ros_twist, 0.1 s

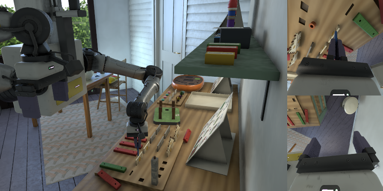R 312 -413 501, 0 0 -100, 0 -100 0, 94. L 381 44 126, 0 0 -100, -95 -30 0, 5. Base. Camera 664 -821 690, -26 91 -34, 96 27 -2

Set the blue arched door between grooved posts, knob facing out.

right_twist: {linear: {x: 0.000, y: 0.000, z: 0.000}, angular: {x: 0.00, y: 0.00, z: 0.00}}
right_gripper: {position: 0.094}
left_twist: {linear: {x: 0.019, y: 0.134, z: 0.014}, angular: {x: 0.02, y: 0.07, z: 0.67}}
left_gripper: {position: 0.000}
cmd_vel: {linear: {x: 0.000, y: 0.000}, angular: {z: 0.00}}
